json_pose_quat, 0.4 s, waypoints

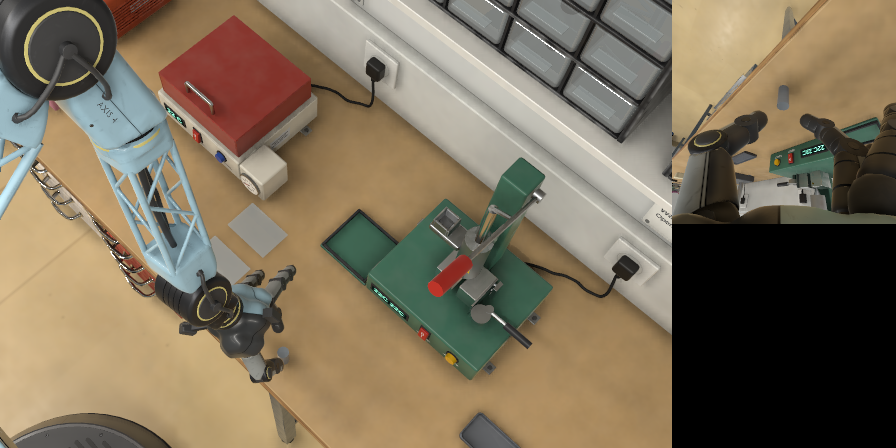R 548 -160 910, 26 -27 -93, 72 70 -1, 44, tips 0 -35 176, 30 125 157, 0 32 178, -30 125 157. Camera 315 -484 2230, 32 28 -90, 69 -72 3
{"arm": {"position": [0.548, -0.160, 0.910], "rotation": [0.175, 0.382, 0.904, -0.078], "gripper": 0.044, "thumb": [0.000, -0.035, 0.176], "index": [0.030, 0.125, 0.157], "middle": [0.000, 0.032, 0.178], "ring": [-0.030, 0.125, 0.157]}}

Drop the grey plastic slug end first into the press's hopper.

{"arm": {"position": [0.550, -0.163, 0.910], "rotation": [0.176, 0.383, 0.904, -0.078], "index": [0.030, 0.125, 0.156], "middle": [0.000, 0.033, 0.178], "ring": [-0.030, 0.125, 0.156]}}
